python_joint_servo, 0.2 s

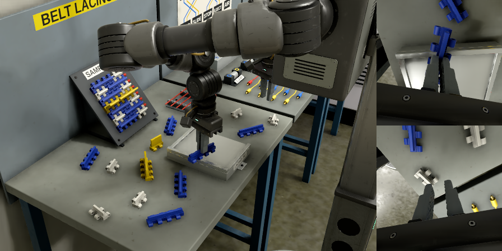R joints 83 20 -128 139 -66 -34 -48, 277 -202 100, 0 0 -100, 95 -31 0, 19. L joints 79 22 -118 131 -71 -29 90, 317 178 90, 1 0 -100, 96 -28 1, 5. Torso joints 905. Base. Camera -181 1057 815, 44 -71 -54, -85 -53 0
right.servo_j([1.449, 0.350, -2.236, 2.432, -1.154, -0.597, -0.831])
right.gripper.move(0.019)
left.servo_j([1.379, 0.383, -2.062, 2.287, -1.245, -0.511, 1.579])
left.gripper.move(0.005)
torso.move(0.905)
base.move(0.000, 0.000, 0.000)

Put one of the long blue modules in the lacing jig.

right.servo_j([1.359, 0.323, -2.266, 2.428, -1.181, -0.696, -1.083])
left.servo_j([1.369, 0.173, -2.138, 2.307, -1.234, -0.552, 2.000])
left.gripper.move(0.000)
